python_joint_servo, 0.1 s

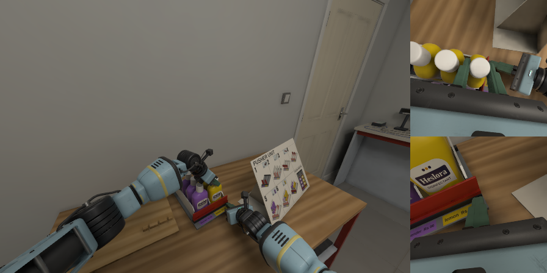R joints 77 0 -74 41 -143 13 23, 718 51 826, 72 51 -46, 57 -82 -2, 0. L joints 87 19 -56 59 -115 60 -12, 727 124 951, 49 -40 -77, -65 -76 -2, 31. Torso joints 457. Base. Head 15 23. Camera 170 24 1411, 89 24 -38, 26 -97 0
right.servo_j([1.345, 0.004, -1.290, 0.707, -2.503, 0.228, 0.399])
right.gripper.move(0.000)
left.servo_j([1.513, 0.339, -0.977, 1.022, -2.014, 1.041, -0.218])
left.gripper.move(0.031)
torso.move(0.457)
base.move(0.000, 0.000, 0.000)
head.move(0.260, 0.393)

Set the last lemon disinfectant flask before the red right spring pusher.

right.servo_j([1.351, -0.002, -1.313, 0.687, -2.470, 0.231, 0.388])
left.servo_j([1.515, 0.337, -0.977, 1.015, -2.013, 1.040, -0.223])
left.gripper.move(0.046)
